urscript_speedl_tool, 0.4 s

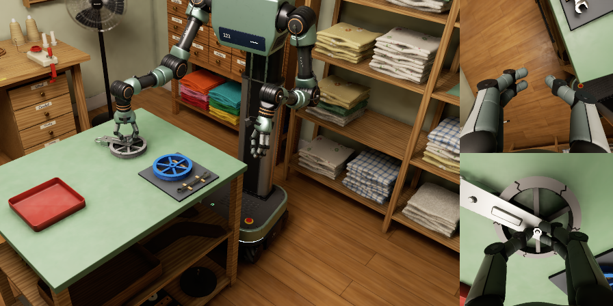R -407 1033 1617, 0 100 0, 97 0 23, 8, tips 0 -13 146, 12 12 146, -12 13 146. L 138 950 1419, -20 93 -32, -38 23 90, 27, tips 0 23 145, 12 -22 147, -12 -22 147. Base. Camera 1087, 2 56 83, 100 -4 0

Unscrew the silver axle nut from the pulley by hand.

speedl(in_tool([0.004, 0.001, 0.001, 0.01, 0.00, 2.12]), a=5) # right
rq_move(231) # right
set_thumb([0.000, -0.006, -0.001]) # right
set_index([0.000, 0.003, 0.001]) # right
set_middle([0.000, 0.003, 0.001]) # right
speedl(in_tool([0.000, 0.000, 0.000, 0.00, 0.00, 0.00]), a=5) # left
rq_move(199) # left
set_thumb([0.000, 0.000, 0.000]) # left
set_index([0.000, 0.000, 0.000]) # left
set_middle([0.000, 0.000, 0.000]) # left
set_base([0.000, 0.000, 0.000])
